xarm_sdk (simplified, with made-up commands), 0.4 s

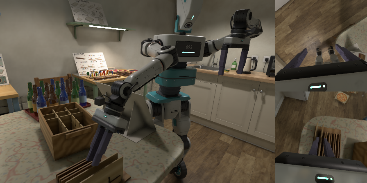R 517 -667 866, 20 -45 -87, -91 -41 0, 22. L 439 37 1129, 0 0 -100, 0 -100 0, 128. Base. Camera 994 -726 1250, -87 39 -28, 40 92 4
right.set_servo_cartesian([517.4, -667.4, 865.7, -179.9, -29.8, -66.1])
right.set_gripper_position(147)
left.set_servo_cartesian([439.1, 36.8, 1128.7, 180.0, 0.0, 0.1])
left.set_gripper_position(850)
base.move(0.0, 0.0, 0.0)

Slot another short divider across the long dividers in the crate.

right.set_servo_cartesian([517.3, -667.9, 847.0, -179.7, -29.8, -66.4])
base.move(-0.2, 0.0, 0.0)
